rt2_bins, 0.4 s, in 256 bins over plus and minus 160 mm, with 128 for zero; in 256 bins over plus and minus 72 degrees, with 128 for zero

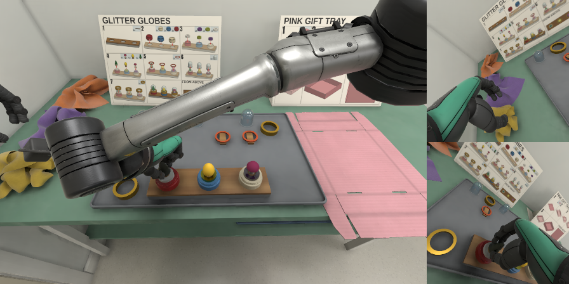R 406 111 89, 5 -7 -100, 99 -15 7, 15, tips 15 31 124, 24 61 125, 6 61 126, -10 43 56, -22 42 51. L 440 400 182, 0 0 -100, -99 -17 0, 39, tips 15 -19 124, 24 -74 125, 6 -74 126, -10 -41 65, -21 -39 59. Base. Head 0 35. Camera 179 0 419, 68 0 -73, 0 -100 0

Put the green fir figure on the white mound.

0 127 128 124 128 128 128 255 128 125 128 128 128 128 128 130 129 128 128 128 128 128 128 128 128 128 128 128 128 151 128 128 128 128 128 128 128 128 128 128 128 128 128 128 128 128 128 128 128 128
